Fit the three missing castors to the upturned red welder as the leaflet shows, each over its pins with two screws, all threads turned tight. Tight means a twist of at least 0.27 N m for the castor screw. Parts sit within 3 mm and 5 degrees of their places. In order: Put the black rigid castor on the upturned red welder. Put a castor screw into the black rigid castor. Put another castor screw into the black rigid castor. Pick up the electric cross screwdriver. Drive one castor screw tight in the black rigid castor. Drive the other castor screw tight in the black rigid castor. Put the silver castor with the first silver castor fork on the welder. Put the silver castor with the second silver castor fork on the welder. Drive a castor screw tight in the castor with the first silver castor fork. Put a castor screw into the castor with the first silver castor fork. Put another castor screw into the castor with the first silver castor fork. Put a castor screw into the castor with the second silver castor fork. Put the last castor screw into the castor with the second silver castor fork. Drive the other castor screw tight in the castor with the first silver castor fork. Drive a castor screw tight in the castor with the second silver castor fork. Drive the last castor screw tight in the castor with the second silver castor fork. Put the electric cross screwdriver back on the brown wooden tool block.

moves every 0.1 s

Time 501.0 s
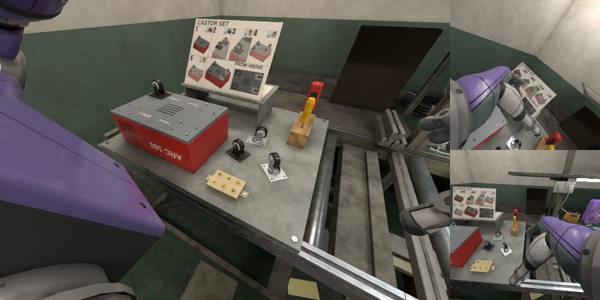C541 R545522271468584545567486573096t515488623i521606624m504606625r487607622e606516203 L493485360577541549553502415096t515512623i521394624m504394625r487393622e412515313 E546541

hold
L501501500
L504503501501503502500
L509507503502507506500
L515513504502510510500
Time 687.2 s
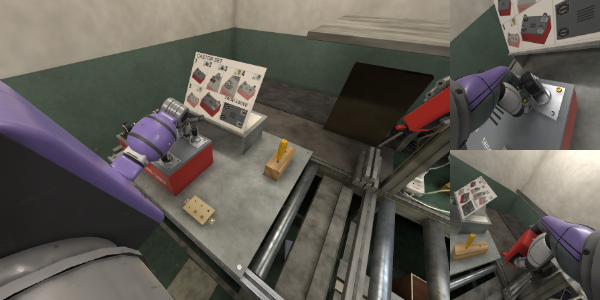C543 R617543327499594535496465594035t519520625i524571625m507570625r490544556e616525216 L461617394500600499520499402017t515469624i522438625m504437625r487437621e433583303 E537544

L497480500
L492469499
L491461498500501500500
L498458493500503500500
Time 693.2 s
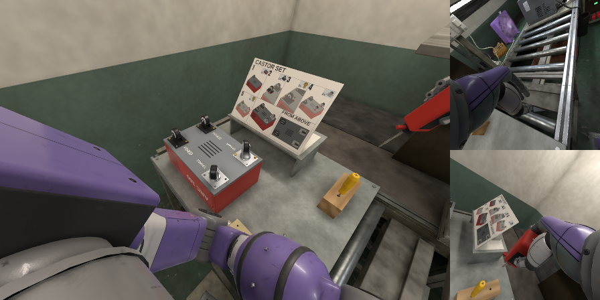C543 R617543327499594535496465594035t519520625i524571625m505569625r490544556e617525213 L565610238500600500401500513017t515469624i522437625m504437625r487437621e492597283 E537544

B508538534
B508539534
B508538534
B508538534
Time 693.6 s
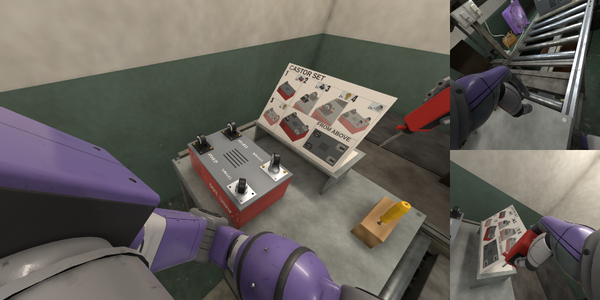C543 R617543327499594535496465594035t518520625i524571625m505570625r490544556e617525213 L565610238500600500401500513017t515469624i522437625m504437625r487437621e492597283 E537544

B508536532
B508534531
B507533529
B507530527
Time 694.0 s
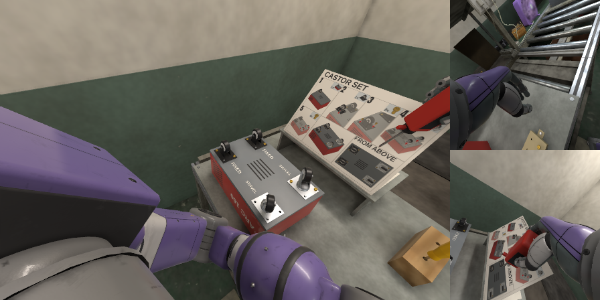C543 R617543327499594535496465594035t518520625i524571625m505570625r490544556e617525213 L565610238500600500401500513017t515469624i522437625m504437625r487437621e492597283 E537544

B506528525
B506526523
B505523520
B505520518
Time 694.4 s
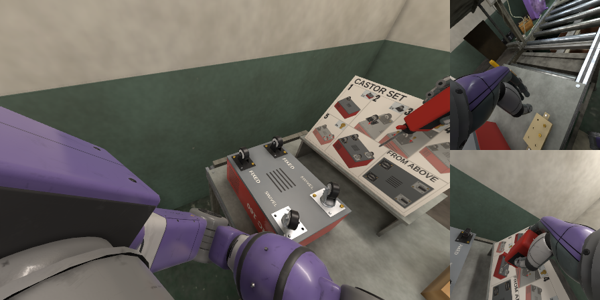C543 R617543327499594535496465594035t518520625i524571625m505570625r490544556e617525214 L565610238500600500401500513017t515469624i522437625m504437625r487437621e492597283 E537544

B504515514
B503512511
B502508507
B501505504
